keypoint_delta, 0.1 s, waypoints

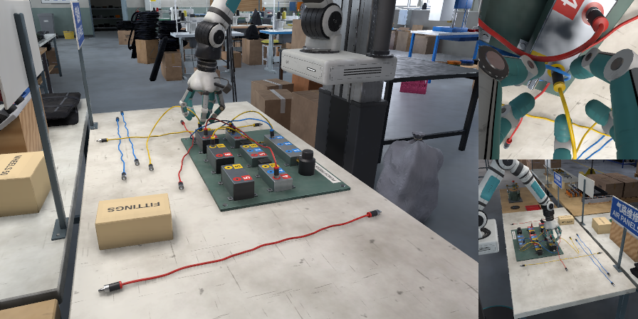R -120 337 1149, -14 99 2, -98 -14 12, 53, tips 0 -32 146, 29 -10 146, 18 33 144, -15 30 142, -30 -10 146. Base. Camera 437, 0 39 92, 100 0 0

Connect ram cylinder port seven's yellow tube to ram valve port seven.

R501501500503500499494498500t500497500i505498500m503497501r494500504l496498500 B500501500
